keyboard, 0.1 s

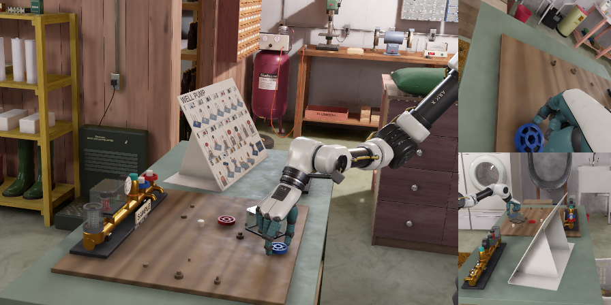R 139 575 1231, 0 100 0, -67 0 -75, 35, tips 15 12 124, 15 81 125, 7 44 74, -10 40 66, -22 38 59. Base. Camera 1482, 1 28 96, 100 -4 0

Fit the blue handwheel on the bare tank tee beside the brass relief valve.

> x1 thumb -1 2 0 index 0 -3 0
